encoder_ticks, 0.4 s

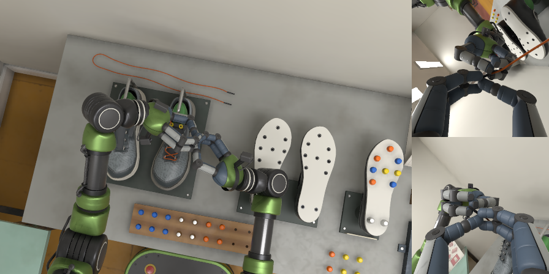R joints -2 15 77 124 -92 27, 618 5 347, 50 84 22, 74 -28 -62, 0, tips 0 -4 129, 12 5 131, -12 4 130. L joints -2 31 88 49 -92 -114, 618 -11 371, -26 -95 -19, 71 -6 -70, 0, tips 0 5 128, 12 -5 131, -12 -3 130. Torso joints 674. Base. Camera 489 -66 1452, 13 4 -99, 19 -98 -1
2022,2217,2923,3464,997,2359,0,0,-4,129,12,5,131,-12,4,130,2029,2400,3045,2607,998,746,0,0,5,128,12,-5,131,-12,-3,130,674,0,0,2048

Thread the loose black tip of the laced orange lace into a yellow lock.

2022,2217,2924,3463,998,2359,0,0,-1,127,12,1,130,-12,1,130,2029,2400,3045,2607,998,746,0,0,3,128,12,-2,129,-12,0,129,674,0,0,2048
